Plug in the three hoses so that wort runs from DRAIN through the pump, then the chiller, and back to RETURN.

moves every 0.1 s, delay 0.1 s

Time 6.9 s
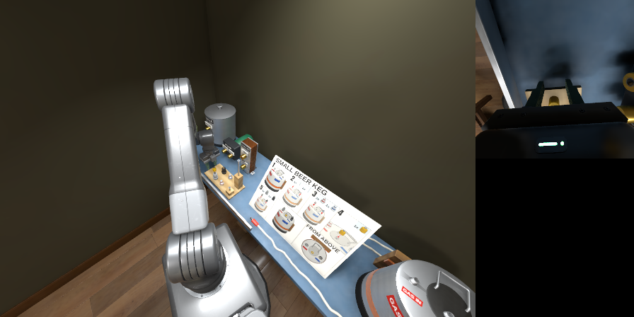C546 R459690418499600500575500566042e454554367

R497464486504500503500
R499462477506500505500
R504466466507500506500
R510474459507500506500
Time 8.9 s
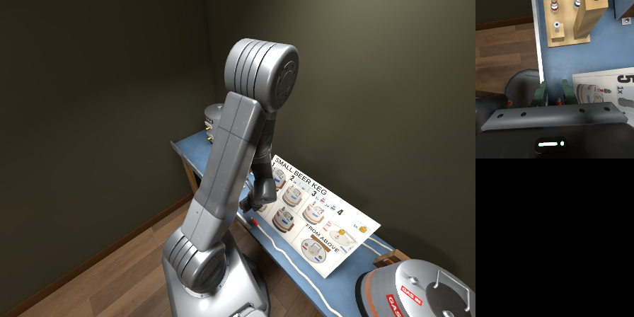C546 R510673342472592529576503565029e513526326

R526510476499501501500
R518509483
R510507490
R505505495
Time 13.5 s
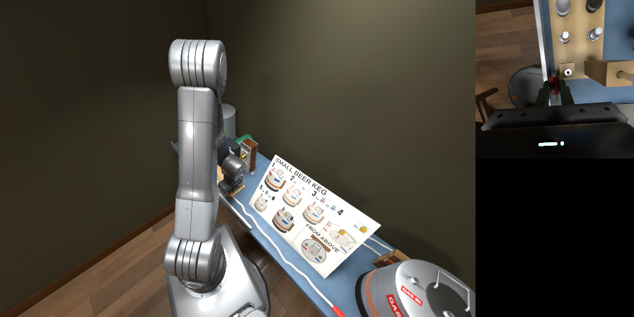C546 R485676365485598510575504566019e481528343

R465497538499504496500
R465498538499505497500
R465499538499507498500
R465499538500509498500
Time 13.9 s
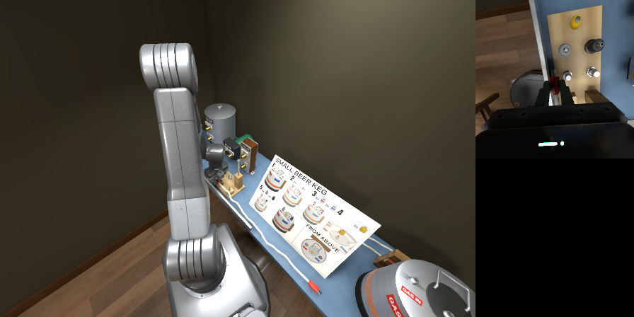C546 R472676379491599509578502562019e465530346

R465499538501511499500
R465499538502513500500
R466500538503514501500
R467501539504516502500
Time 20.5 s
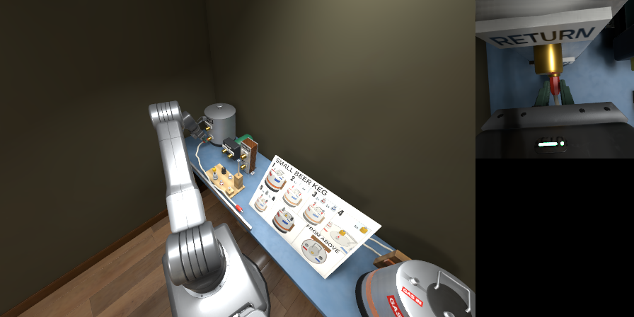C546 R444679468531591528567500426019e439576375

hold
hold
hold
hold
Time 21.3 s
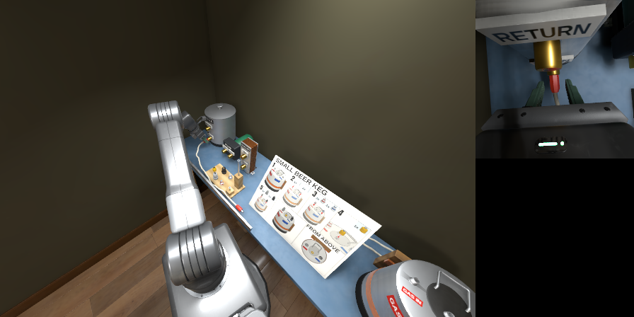C546 R444678467531591528566500425042e438576375

R490479475500505500487
R489477465499508500500
R492478456499510501500
R497482451499513501500
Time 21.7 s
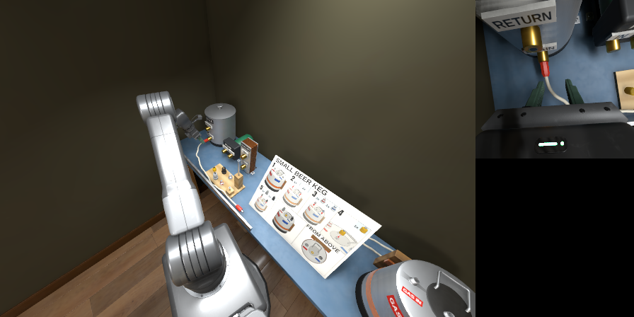C546 R440670456533591525560500420042e436565369

R503486448499516500500
R508490448500518500500
R512493449500519500500
R515495450499520500500
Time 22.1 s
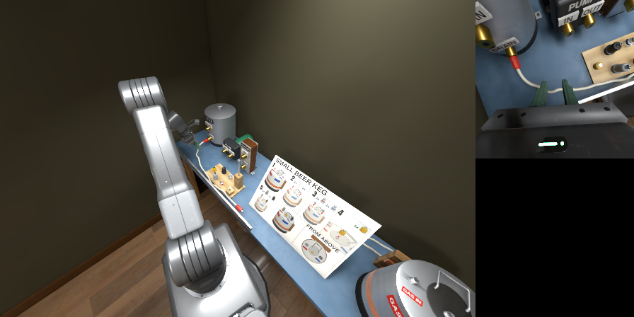C546 R442664434538591516539500408029e436551359

R517497451499520500500
R519498452500519500500
R521498453500519500500
R523499453499520500500
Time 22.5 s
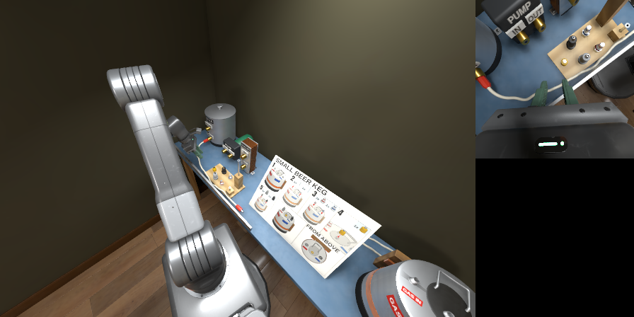C546 R449663414540591505512500401029e438542352

R525501454499520500500
R527502454499519500500
R529502455499519501500
R531504455499519501500
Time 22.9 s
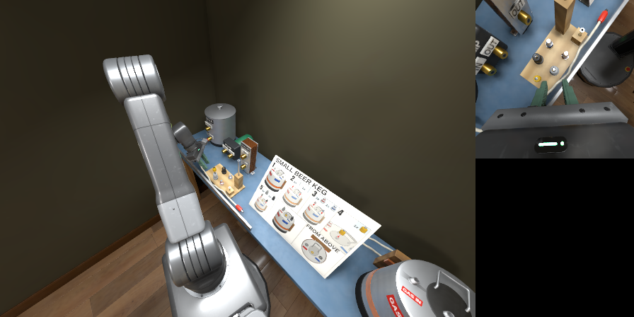C546 R460664394540591492483499401029e443536347

R532505456500519500500
R533506457500518500500
R534507458499518501500
R535508458499517501500
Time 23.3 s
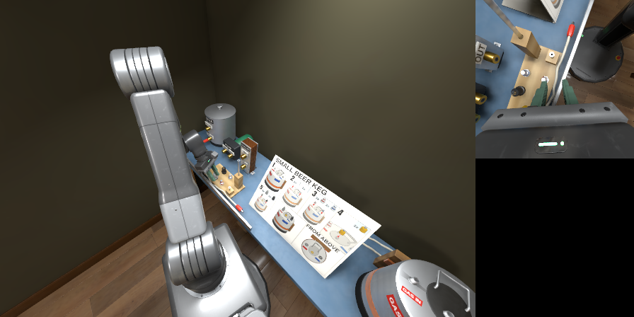C546 R474666376535592482456499410029e450531344

R535509460498516501500
R536510461498514501500
R536512464497513501500
R535514467497510501500
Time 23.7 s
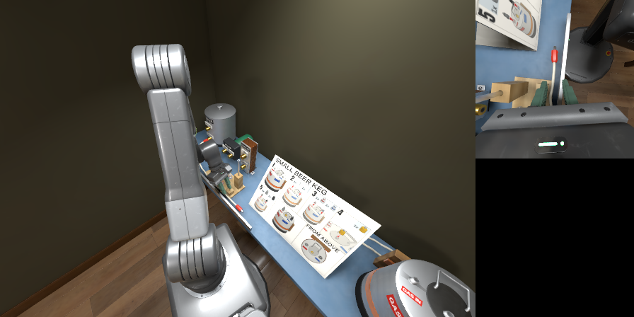C546 R489671359528592472437496422029e461530346

R530515474497507501500
R523514481498505501500
R514511488499503501500
R507507493499501500500
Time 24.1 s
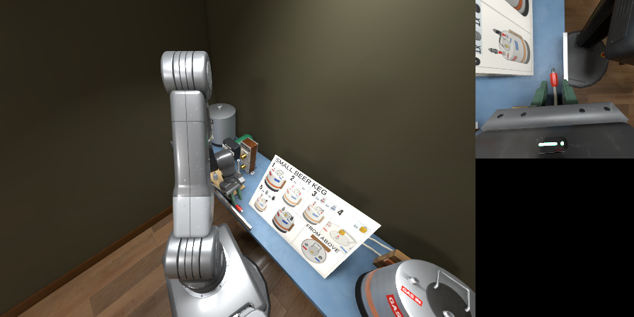C546 R501677350523591466429492430029e471534352

R502503497
hold
hold
hold
R498502502503501502503
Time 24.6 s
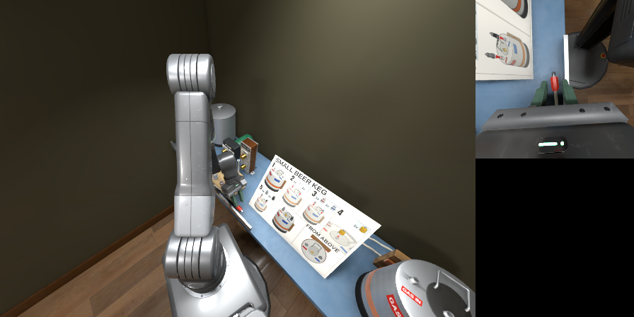C546 R502678349523591465429491430029e473536354

R496505506507502504500
R495507510511502506500
R494508512513502507500
R495509510510502505500
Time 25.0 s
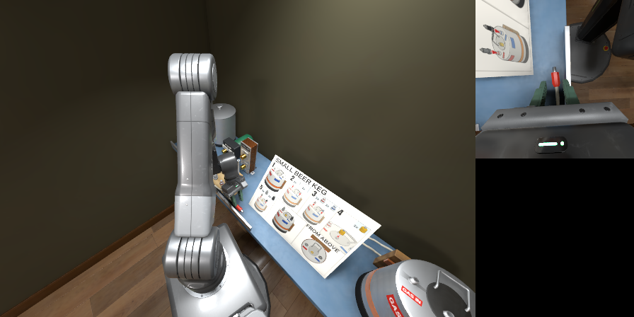C546 R501681351518595473428494431032e475536353

R496509505506501503500
R498512502
R499514500
R500516499
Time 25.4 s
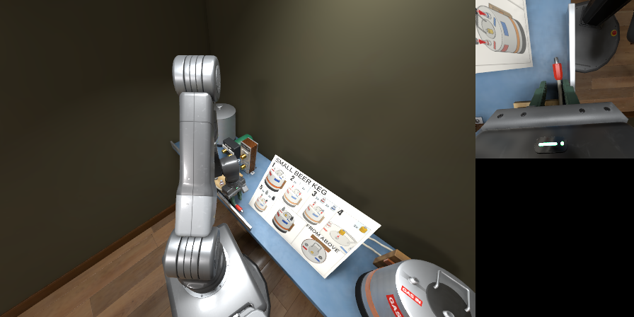C546 R499685354512598482427497432032e476538356

R500516499
R503510501501500500500
R506503503502500499500
R506499500
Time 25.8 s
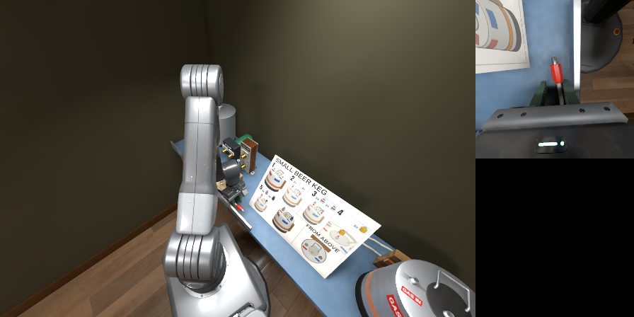C546 R500691355512598483427497432032e478543361

R503499497
R500499493498500500500
R499499490497500500500
R501499490497500500500
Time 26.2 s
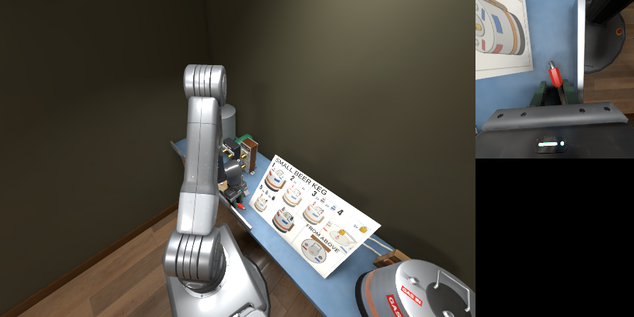C546 R501691354513598483427497432032e479543361

R505499490497500500500
R505500493
R503500495
R501499497
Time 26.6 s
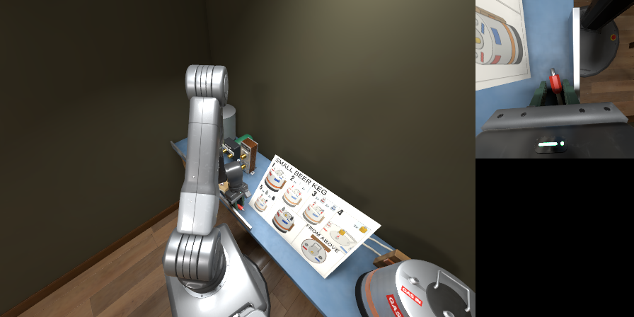C546 R503691350512597479427494432032e481544361

hold
hold
R500500499500500500468
hold
hold
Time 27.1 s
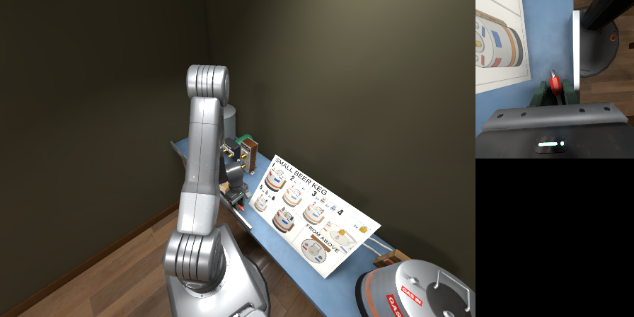C546 R503691350513597479427494432032e481544361

hold
hold
hold
R499496499
R498491499500499500500
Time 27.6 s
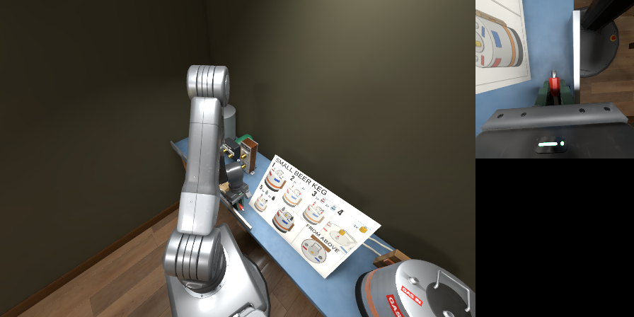C546 R503691350512597479427494432019e481544361

R495484501500497499500
R492477503500494499500
R487472506499490498500
R483472509499487497500
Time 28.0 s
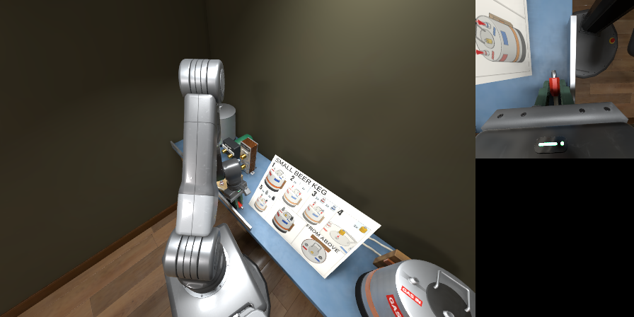C546 R501685351514597479430495428019e478538356

R481476512500484497500
R480481513500482498500
R480485514500481498500
R479488515501481498500
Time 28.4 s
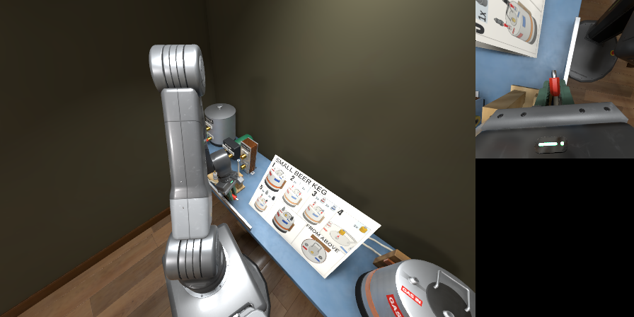C546 R494675356523596483448497414019e467530346

R479490516501482499500
R479491517501482500500
R478492519501481500500
R477493521501481499500
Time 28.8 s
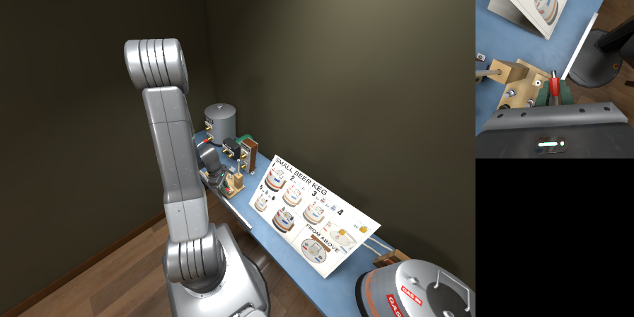C546 R485670363528595491474498404019e460527341

R476495523501482499500
R475496525501482500500
R475497527500482500500
R474498528500481500500
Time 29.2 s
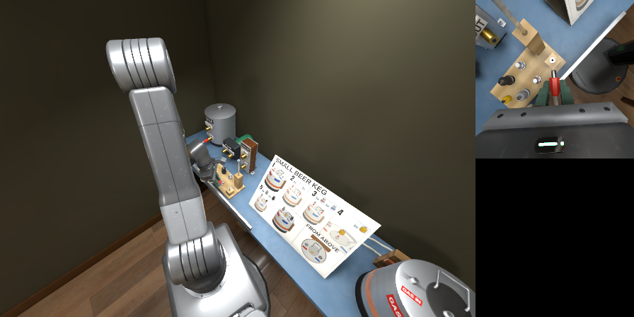C546 R475668373530595500501500400019e454527339

R474500530501481500500
R474501532501481500500
R474502535500482500500
R475503538500482500500
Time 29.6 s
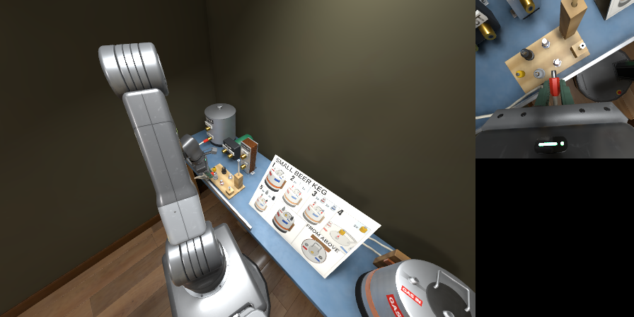C546 R464668386530595509529500404019e448529341

R477506541501483501500
R481508543501484501500
R490511544501486500500
R498513544500488500500
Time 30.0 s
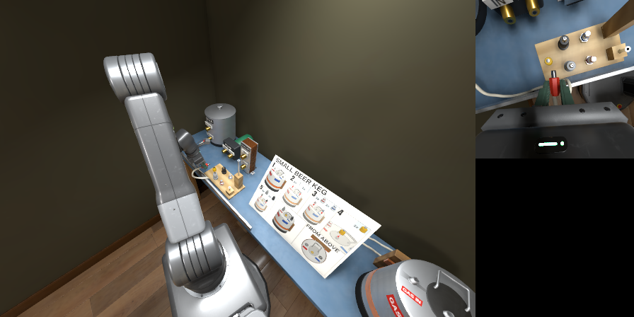C546 R454670403526595516553500415019e444536347

R509514541500491501500
R519514536501493501500
R525512529501495500500
R525509523
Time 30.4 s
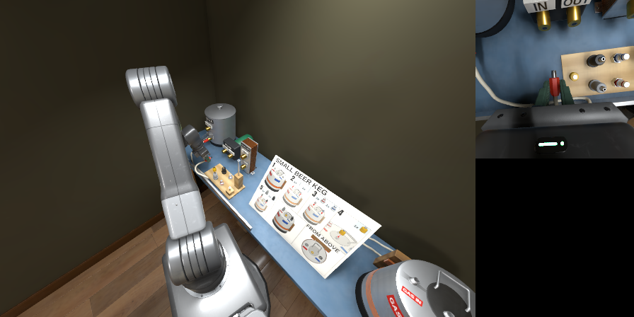C546 R457676421523596519564500423019e446545358

R520506517501499500500
R514503511
R508501506
R504500502500500500500
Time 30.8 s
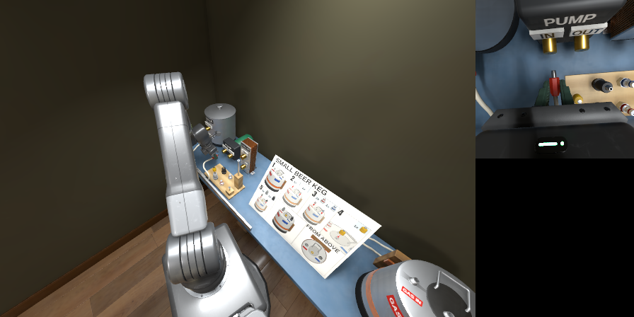C546 R465680429522596520566500425019e451549363

hold
hold
hold
R501499501500500501500
R504499504499500501500
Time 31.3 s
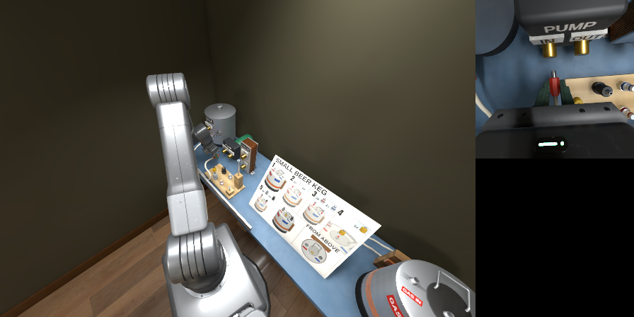C546 R466680430522596520567500425019e452550364

R507499507498500502500
R509499508498500502500
R510499509
R509500508
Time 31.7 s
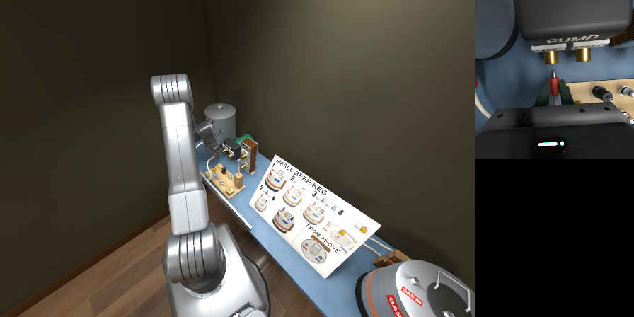C546 R469680433519597517567500426019e455551365

R508500507
R507499505
R505499502
hold
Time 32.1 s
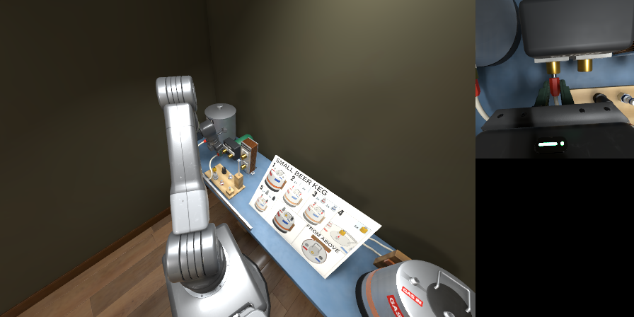C546 R472680436519597517567500426019e457552367

hold
R505499502
R507500504501501499500
R509500506502501498500
R512500508
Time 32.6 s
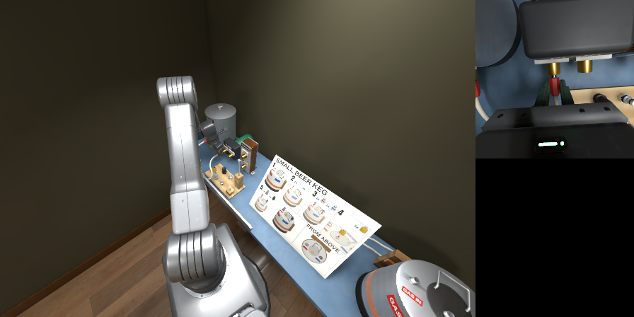C546 R472680436519597517567500426019e457553367

R513500509
R513500510
R513500510502500498500
R512500509
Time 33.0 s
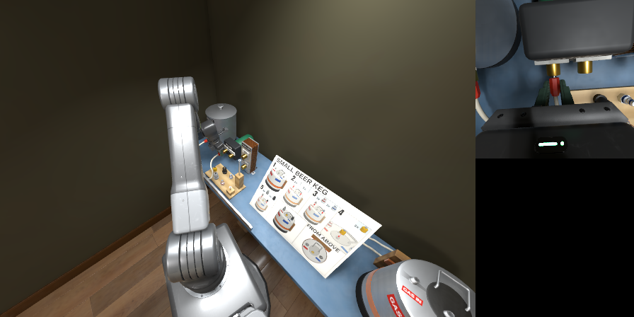C546 R474680437519597517567500425019e458553369

R507499504502501500500
R502498500501501501500
R500498498
R499497496499500500500
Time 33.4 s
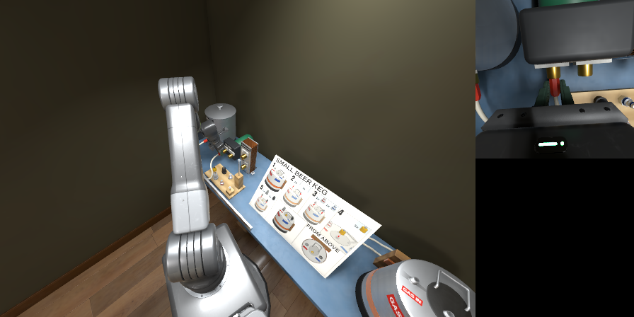C546 R473680437519597517567500426019e458553368

R500497496
R500497496
hold
hold
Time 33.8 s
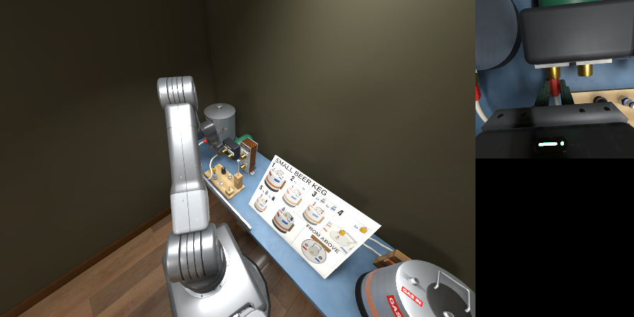C546 R472680436519597517567500426019e457553367

R499497496500501500523
hold
hold
hold
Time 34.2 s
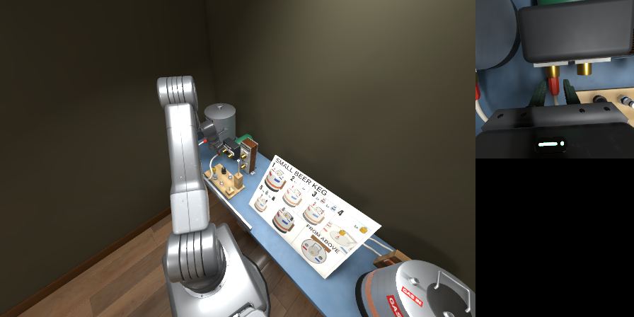C546 R472680436519597517567500426042e457553367

hold
R500500499
R500498499
R500495500
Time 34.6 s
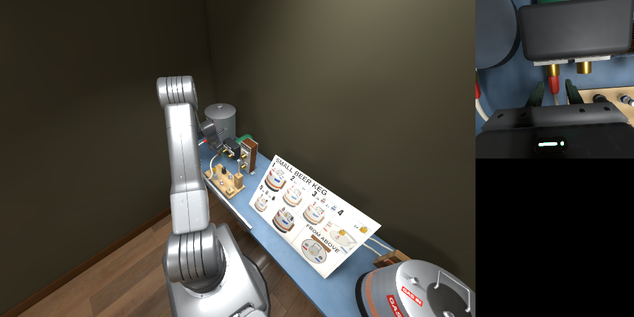C546 R472680436519597517567500425042e457552367

R498488498501499500500
R496480492500497500500
R496469485500495500494
R497460480500493500500
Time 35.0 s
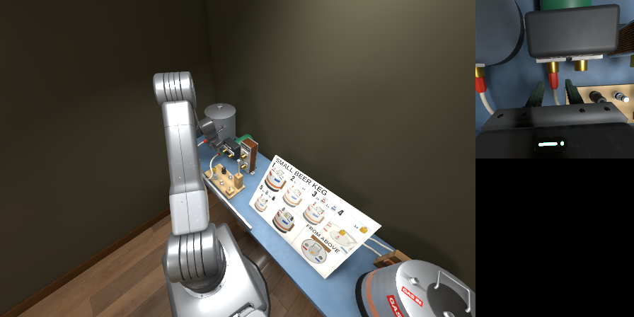C546 R471674434518597518569500427042e457549364

R502456477499491500500
R508455476499488501500
R516456478499486501500
R523457479499484500500
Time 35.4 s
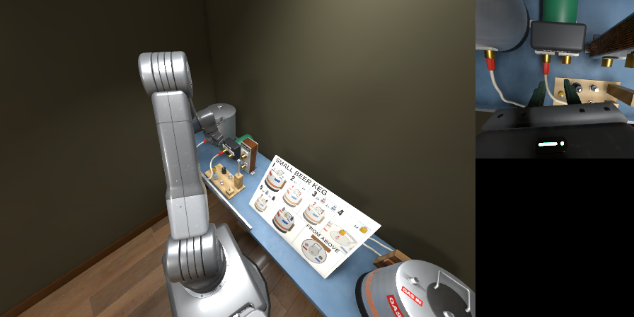C546 R473655425514597520579501439036e460534351

R528459481499484500500
R532461482498483500500
R535465483498482500500
R538469485499482500500
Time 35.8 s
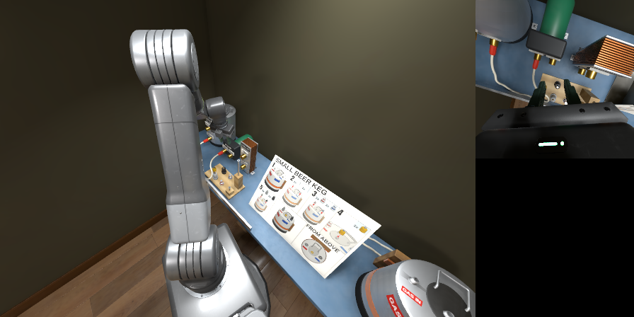C546 R484640418510597521590500457036e468523336

R541474486499482500500
R544480486499481500500
R546486487499481500500
R548491489500481499500
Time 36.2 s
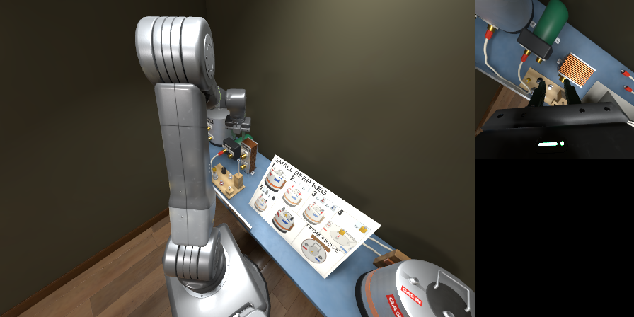C546 R501629413503598521599500483036e477518328

R550497490500482499500
R551501490499482499500
R551505489499482499500
R550508488500482499500
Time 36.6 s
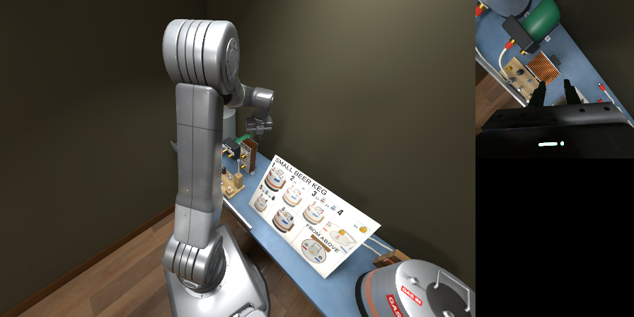C546 R525627408497598521599500514036e486519327

R548511485500483499500
R547514482500485499500
R545516479500486500500
R542518476500487499500
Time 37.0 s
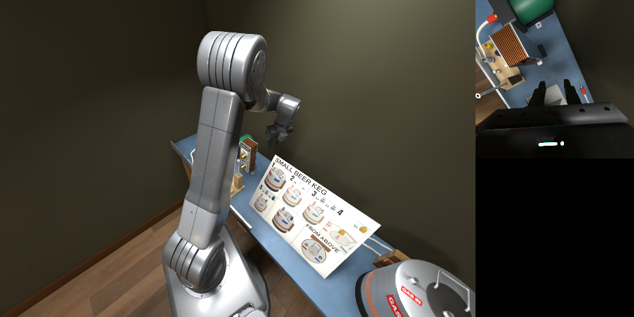C546 R546633402492598520593500537036e498523331

R539521473500488499500
R537523471500489499500
R535525469500490499500
R533527468501491499500
